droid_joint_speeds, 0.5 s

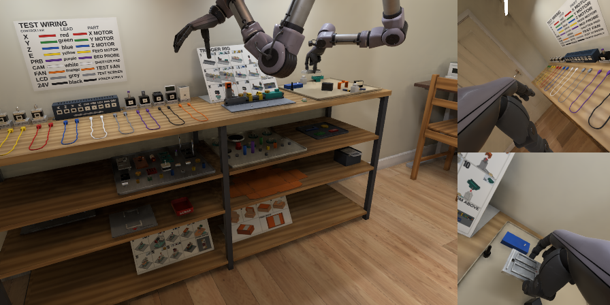R joints -14 34 106 5 -64 51, 413 -487 967, 0 1 -100, 81 -59 0, 25, tips 13 19 124, 23 73 125, 5 44 63, -12 42 56, -28 40 51. L joints 10 16 130 155 106 -144, 473 335 1141, 12 23 -97, -62 -74 -25, 96, tips 15 12 123, 26 -105 124, 5 -106 125, -16 -106 122, -40 -102 103. Torso joints 701. Base. Camera -371 1123 1236, 61 -69 -39, -76 -65 -5

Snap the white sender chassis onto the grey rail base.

[0.00, -0.01, 0.00, 0.00, 0.00, 0.00, 0.90, 0.000, 0.000, 0.000, 0.000, 0.000, 0.000, 0.000, 0.000, 0.000, 0.000, 0.000, 0.000, 0.000, 0.000, 0.000, 0.00, 0.01, 0.00, 0.01, 0.00, 0.00, 0.00, 0.000, 0.000, 0.000, 0.000, 0.000, 0.000, 0.000, 0.000, 0.000, 0.000, 0.000, 0.000, 0.000, 0.000, 0.000, 0.000, 0.019, 0.291, 0.000]
